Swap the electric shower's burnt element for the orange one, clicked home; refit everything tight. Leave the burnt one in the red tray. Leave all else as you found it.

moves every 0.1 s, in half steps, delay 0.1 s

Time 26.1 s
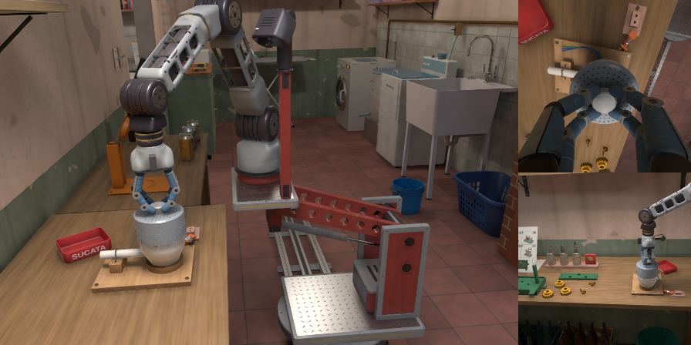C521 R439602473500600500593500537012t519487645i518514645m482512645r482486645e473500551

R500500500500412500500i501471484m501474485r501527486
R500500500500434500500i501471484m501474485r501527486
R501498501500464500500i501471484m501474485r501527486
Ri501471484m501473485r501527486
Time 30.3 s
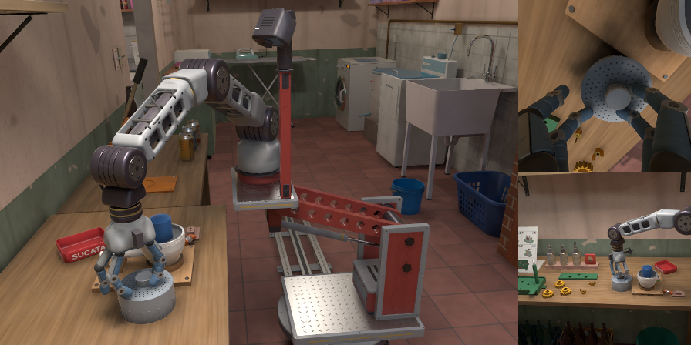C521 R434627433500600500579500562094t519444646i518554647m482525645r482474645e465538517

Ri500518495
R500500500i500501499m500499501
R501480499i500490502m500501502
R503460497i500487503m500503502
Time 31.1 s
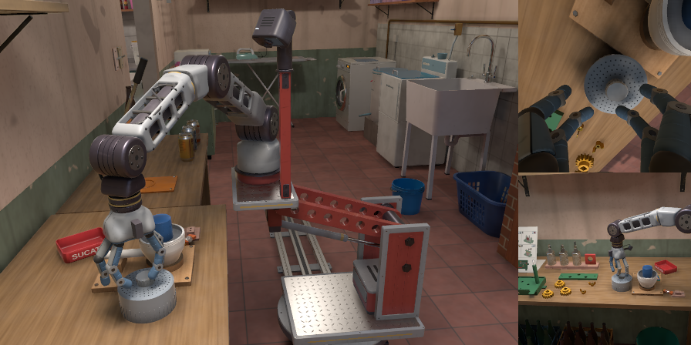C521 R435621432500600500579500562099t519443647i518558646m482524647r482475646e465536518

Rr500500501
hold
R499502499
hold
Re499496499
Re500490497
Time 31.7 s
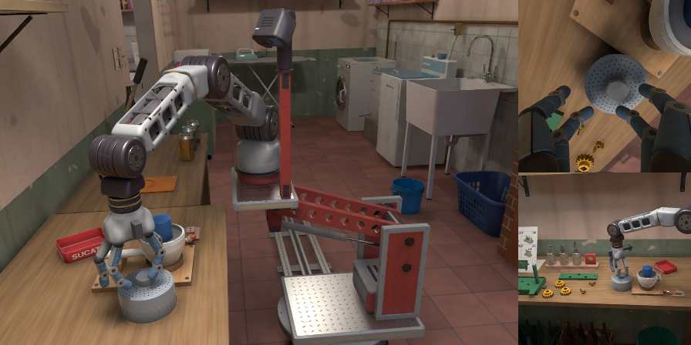C521 R434621432500600500579500562099t518443647i518557646m482524647r482475646e465536518

Re502488496
Re502488496
R499502501e502486496
Re503484494
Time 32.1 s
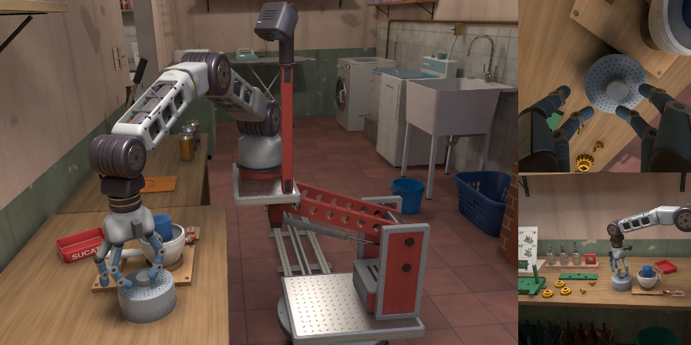C521 R435621432500600500579500562099t518443647i518557646m482524647r482475646e466533517

Re505484493
Re505484493
Re505488493
Re505488493
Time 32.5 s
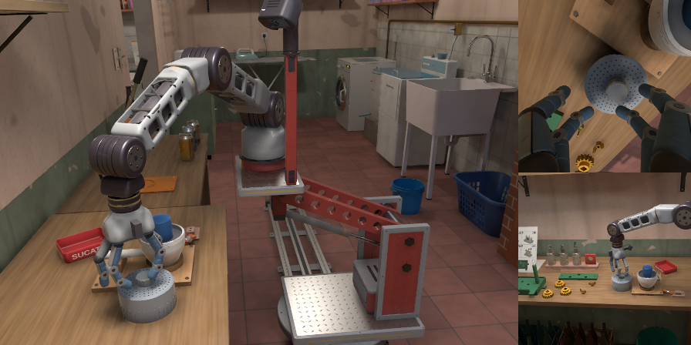C521 R434621432500600500579500562099t518443647i518557646m482524647r482475646e467530516

Re505488493
Re506490492
Re507490493
Re507492493
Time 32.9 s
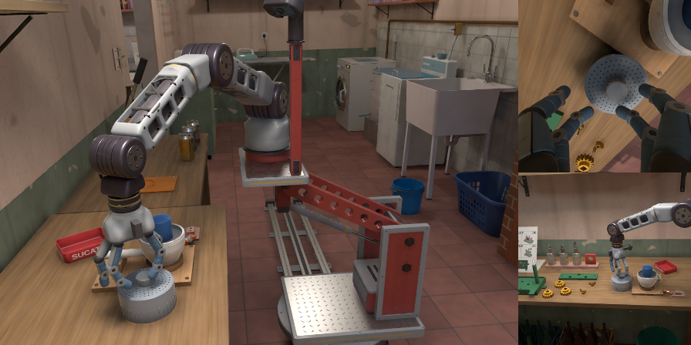C521 R434621432500600500579500562099t518443647i518557646m482524647r482475646e468528514

Re507492493
Re509496495
Re510498496
Re510500496
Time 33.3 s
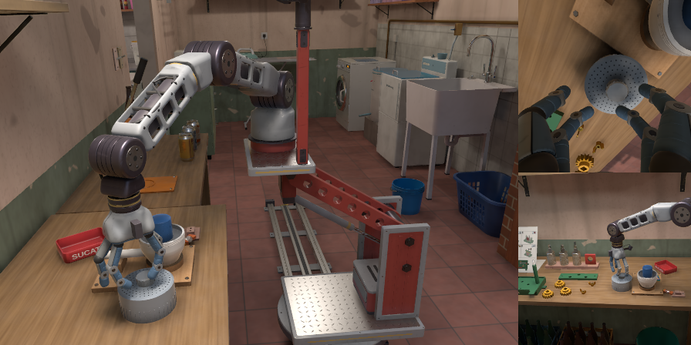C521 R434621432500600500579500562099t518443647i518557646m482524647r482475646e470527513

Re511502498
R501500501e511504498
Re510504499
R500500500e507504499
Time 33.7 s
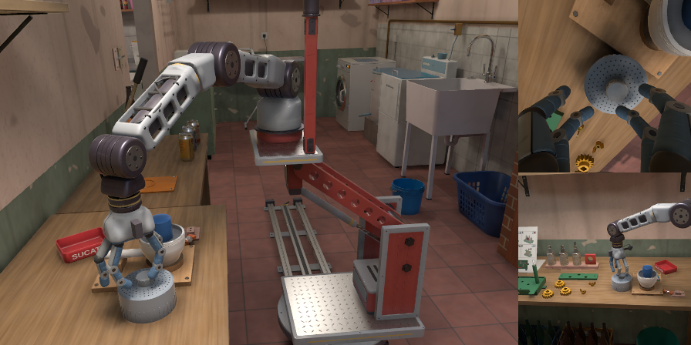C521 R435621432500600500579500562099t518443647i518557646m482524647r482475646e472528513

Re506502503
hold
hold
R500500500
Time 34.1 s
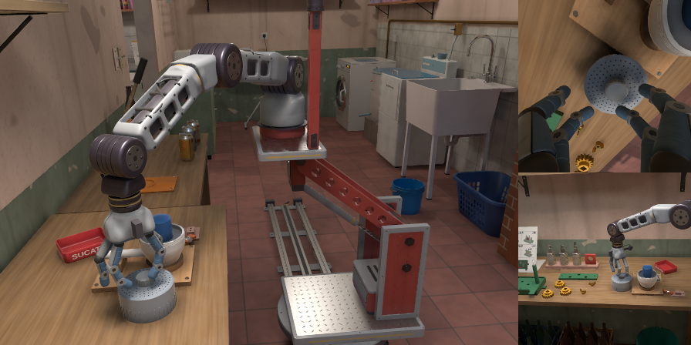C521 R434621432500600500579500562099t518443647i518557646m482524647r482475646e473529513

hold
hold
hold
R502478509503488506500t500509500i500496500m500513500r500487500
R505454520506474516500t500512500i500493500
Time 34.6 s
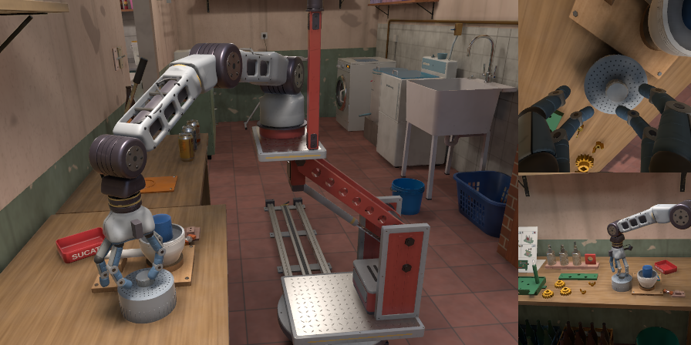C521 R434621432499600500578500562098t518443647i518557646m482525647r482475647e473527513

R509434543510456526500t500514499i500490500
R512434567514442533500t500512500i500489501
R515434589515432540500t500505500i500488500
R519440599516430542500t500504500i500495500
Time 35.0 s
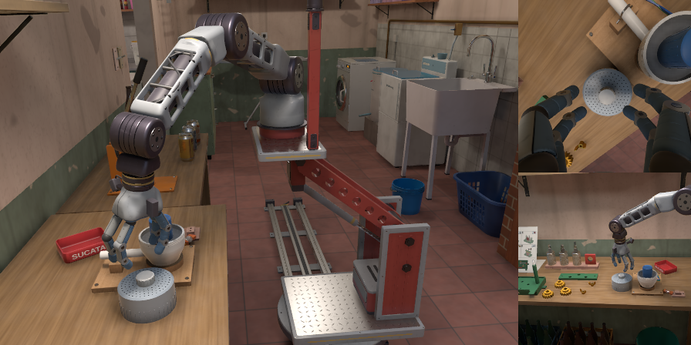C521 R436608443479598504552508585071t518459647i518546647m482537647r482463646e482500519

R519448607518430543500t500505499i500493499m500492499r500508499
R516458607518432543500t500501500i500499500m500501500r500499500
R516474598515438538500t500501500i500499500m500501500r500499500
R514496581514450530500i500498500m500504500
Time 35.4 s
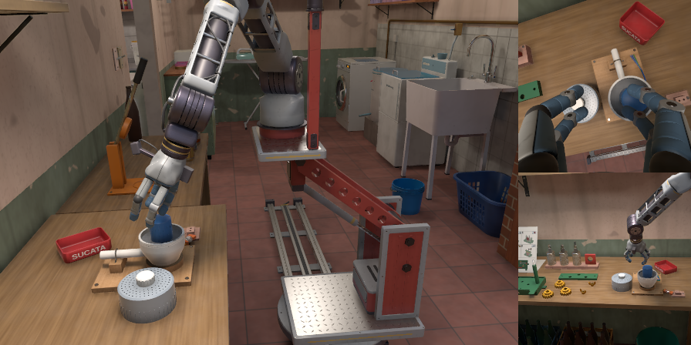C521 R438599462453588497509507599061t518463646i518540646m482533646r482466646e490481529

R509540549509470519500r500498500
R503578519504488507500i500498500
R500584503m500501500
R500562500
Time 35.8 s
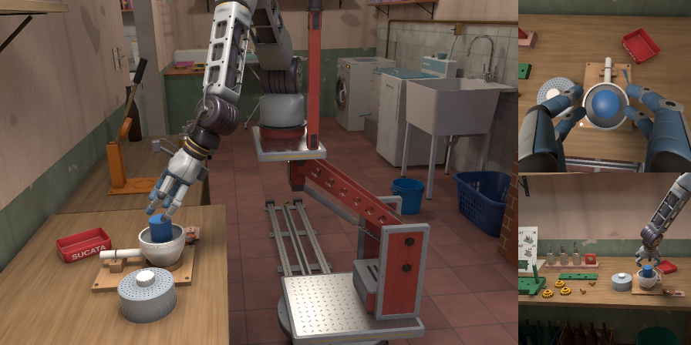C521 R440608473443581490483501599060t518462646i518538646m482537646r482463646e492480529

R500534500
hold
R500500500
hold
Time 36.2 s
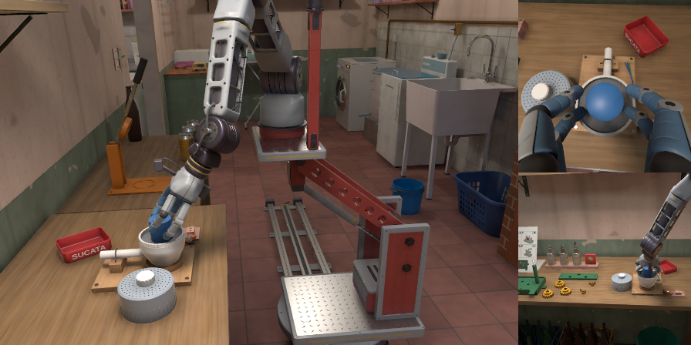C521 R440614473443581490484501599060t518462646i518538646m482538646r482462646e491483527

Rt500502500i500498500m500498500r500502500
R501498501t500505500i500495500m500495500r500505500
R503496500t500508500i500492500m500492500r500508500
Rt500510500i500489500m500489500r500511500
Rt500504499i500494499m500494499r500506499
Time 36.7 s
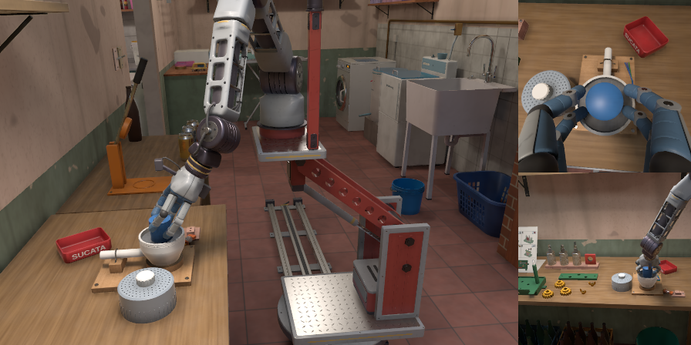C521 R440613473443581490484501599049t518468647i518533646m482532646r482468646e492483527

R501500501t500515496i500478494m500478494r500522494
Rt500527490i500462484m500463484r500537484
Rt500535484i500453475m500454476r500545476
R499496499t500532486i500456478m500457478r500542478
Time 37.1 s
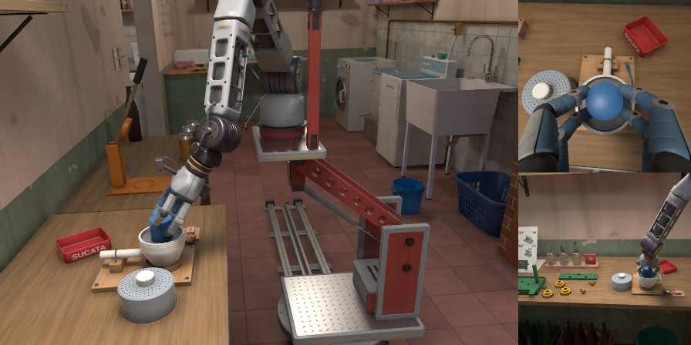C521 R441613473443581490484501599036t519474646i518526645m482526645r482475645e492483527

R499478499t500525489i500464484m500465484r500535484
R499456499t499518493i500474490m500473490r500527490
R500430500t499519493i500472489m500472489r500528489
R504420499t499518494i500473490m500473490r500527490
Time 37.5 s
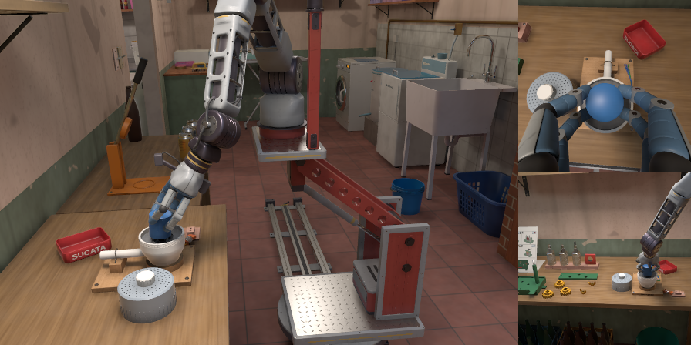C521 R440607473443581490484501599035t519474645i518526645m482525645r482475645e493478531

R528426480i500474491m500474490r500526490
R555446456501498499500
R577480439t499518494i500475491m500475491r500525491
R583510433500498497500
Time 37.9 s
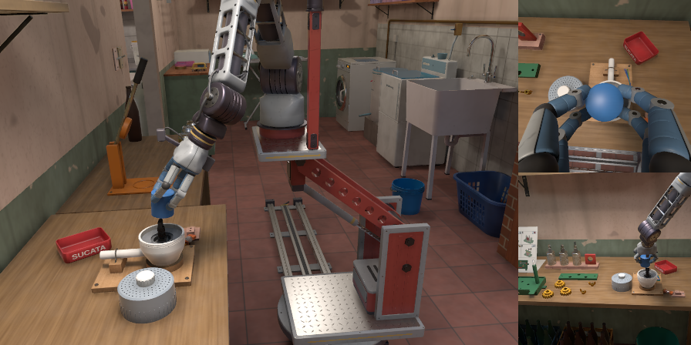C521 R448594467443582490483500598036t519474646i518526645m482525645r482475645e500473533

R580548436502498496500
R568572447t500517494i500476491m500476491r500524491
R550596460500498497500i500476492
R535606473500496497500m500476492
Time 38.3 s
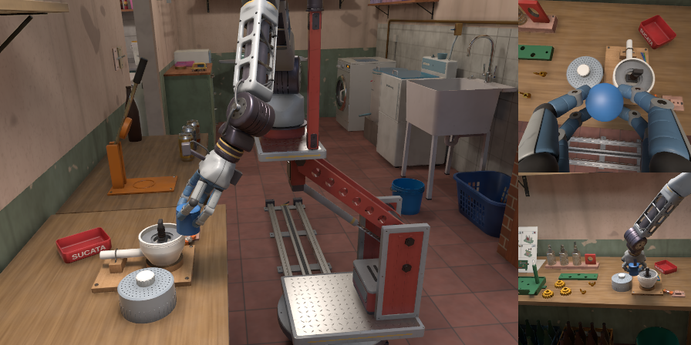C521 R463605455445583490482500598036t519474645i518526645m482525645r482475645e507485522

R521610484t499518494i500475491m500475491r500526491
R513600491500498497500t499520493i500472489m500472489r500529489
R506582495r500528489
R503562497499498499500
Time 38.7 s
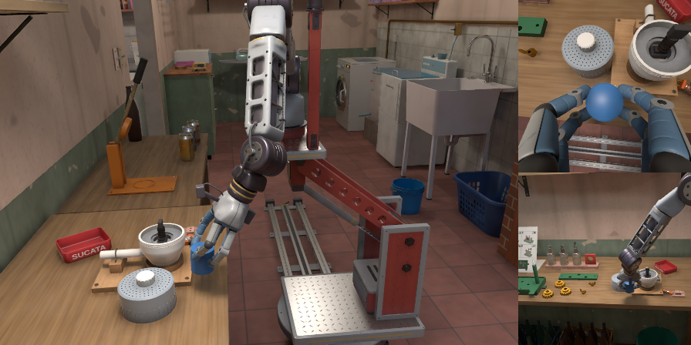C521 R467626452446584490481499598036t519474645i518526645m482525645r482475646e507499513

R501540499i500473490m500473489
R501522501
R500508500
Rt500519493m500473490r500527489
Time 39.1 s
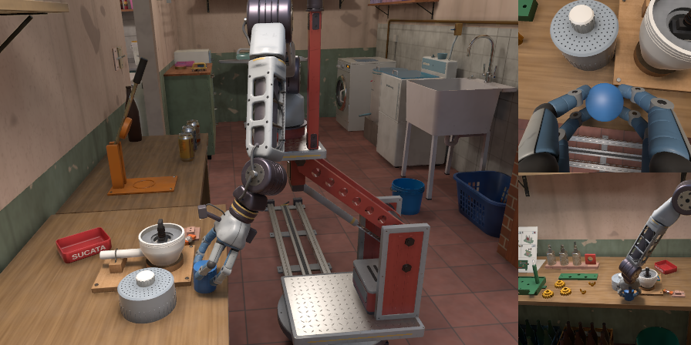C521 R467634452447584489480500598036t519474645i518526645m482525645r482475646e507504511

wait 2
Rt499510497i500486496m500486496r500514496
R500498500t499500500i500499500m500499500r500501500
Rt500499500i500501500m500501500r500499500
hold
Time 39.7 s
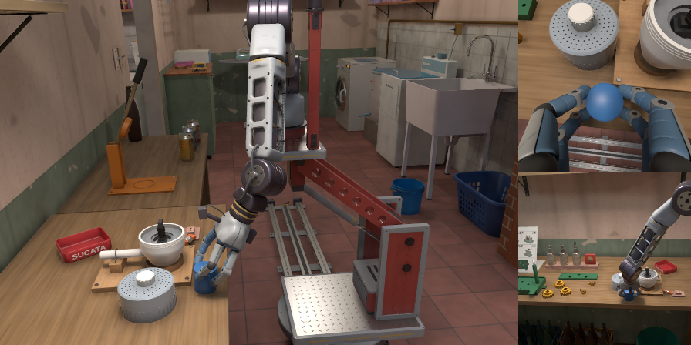C521 R467634452447584489480500598038t519473646i518527646m482526646r482474646e507503511

Rt500499500m500501500r500499500
Ri500500499
R500498500t500495500i500504500m500505500r500495500
R500494500t500491500i500509500m500509500r500490500
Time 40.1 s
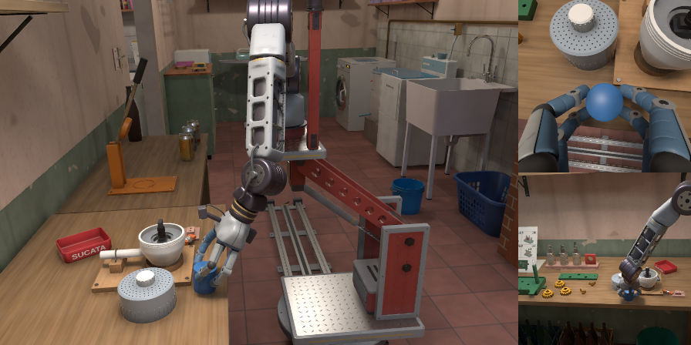C521 R467634452447584489480500598041t519471646i518528646m482528646r482472646e507503511

R500478500i500509501r500490500
R500458500t500496501i500506501r500494501
R499436501i500502501m500503501
R494428505
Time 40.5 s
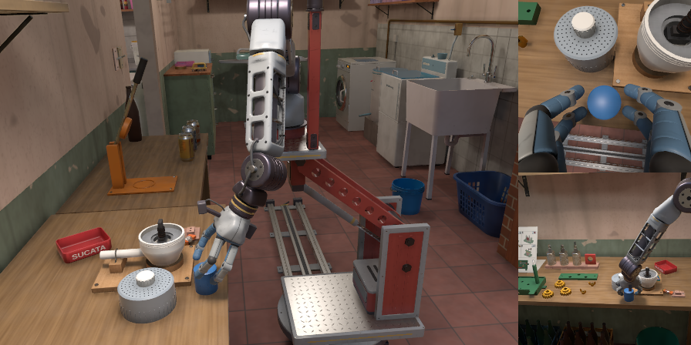C521 R467628452447584489480500598058t519463646i518537646m482536646r482463646e507497514

R475428523498504507500
R451436544498510515500
R432446559498512518500
R425458566498512518500
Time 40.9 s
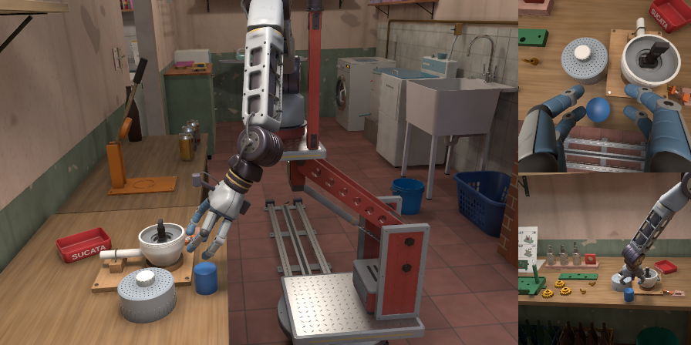C521 R461613458441580490484500599058t519463647i518537647m482537647r482463647e505487521

R426476567498510518500
R433494560499508517500
R453514543499508514500
R472526526499506511500
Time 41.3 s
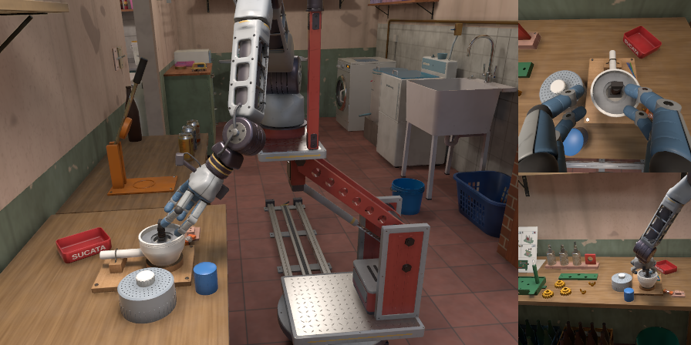C521 R446609471431572493490500600057t519463647i518537647m482537647r482463647e499485524

R488522511
hold
hold
hold
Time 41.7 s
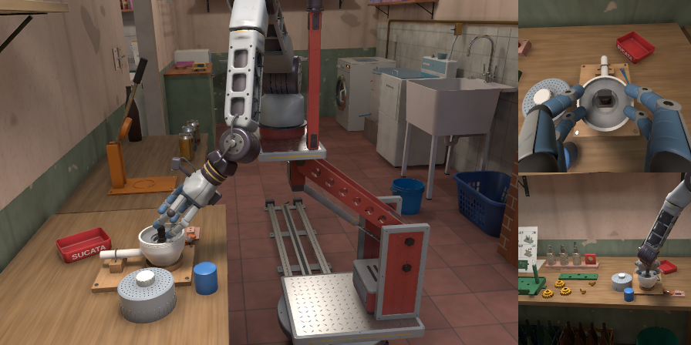C521 R443612473429570494492500600057t519463647i518537647m482537647r482463647e498487522

R503514500t500504500i500496500m500496500r500504500
R503526500t500507500i500493500m500493500r500507500
R501522501t500510500i500490500m500490500r500510500
Rt500511500i500489500m500489500r500511500
Rt500511500i500488500m500488500r500511500
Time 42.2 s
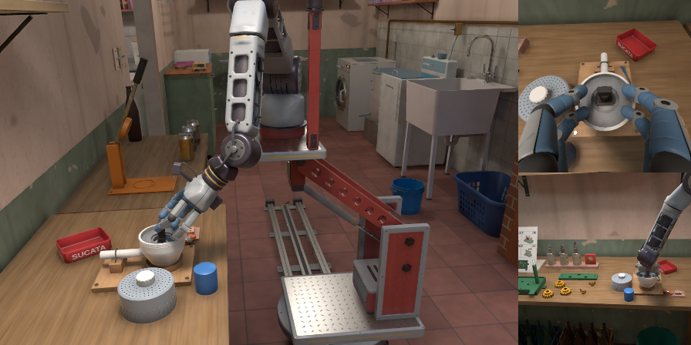C521 R443616474429570494492500600042t519472647i518530647m482530647r482470647e498489520

Rt500511500i500488500m500488500r500512500
Rt500511500i500488500m500488500r500512500
Rt500506500i500494500m500494500r500506500
R500500500t500500499m500494500r500506500
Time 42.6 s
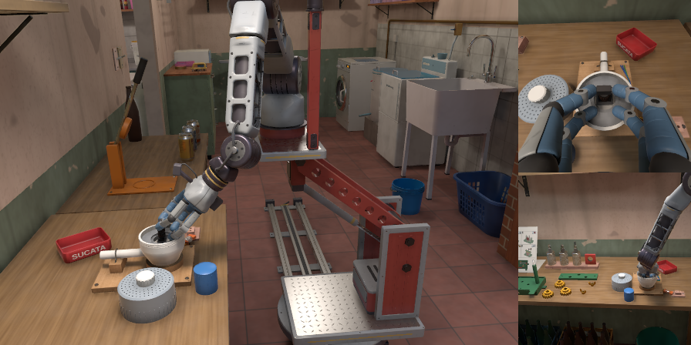C521 R444616474429570494492500600018t519483648i518517647m482516647r482484647e498490520

Rt499511495i500484493m500487494r500513494
Rt499521490i500472486m500475487r500525487
Rt500526488i500467481m500472483r500528483
Rm500479487r500522487
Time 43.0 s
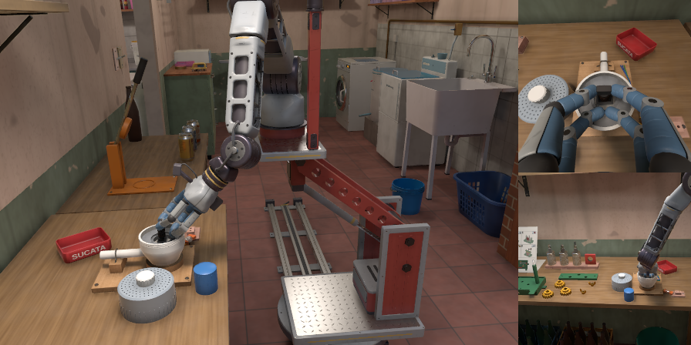C521 R444616474429570494492500600015t518484647i518516647m482505643r482494643e498490520

Ri500467482m500479488
Rm500480488r500521488
Rt500523489i500468483m500480489r500520489
hold
R500498500
R500490500
R500478500i500469484m500481489r500519489
R500466500
R503466500t500522490m500482490
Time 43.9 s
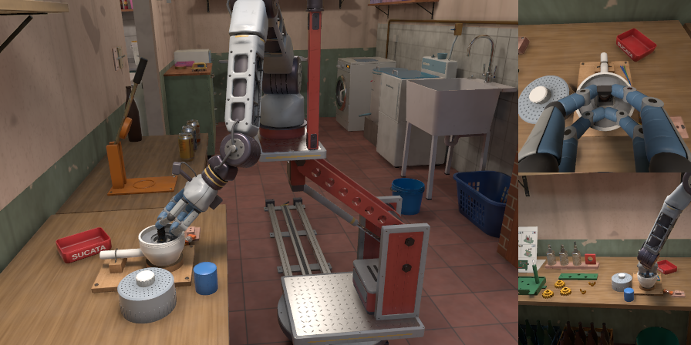C521 R443613474429570494492500600015t519485647i518516646m482505643r482495643e498487522

R500478500i500470485r500518490
R500492500
hold
hold
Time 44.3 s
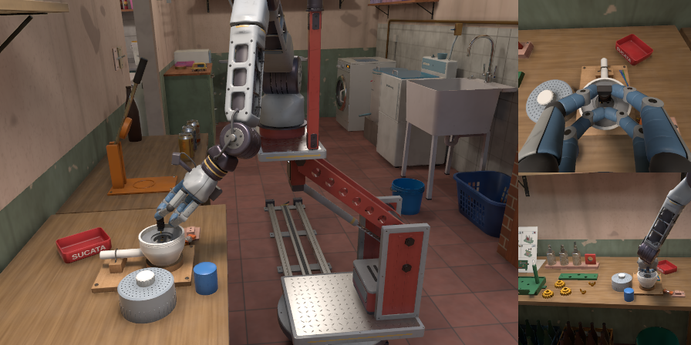C521 R444610474429570494492500600015t519485647i518516647m482505643r482495643e499485523

R496484501494502497500
R486470505485504489500
R460472515469508477500
R431488525456514464500t500521490i500471485m500483490r500517490
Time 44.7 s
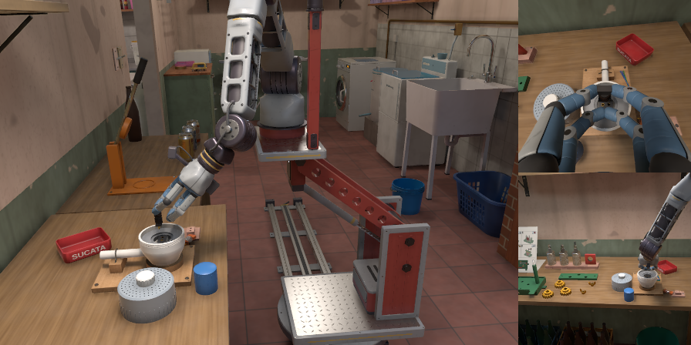C521 R440606474434574488495512599015t519485647i518516647m482505643r482495643e495479529

R413502533450522454500
R408512535452526447500
R406522537456528443500
R405524535459528443500
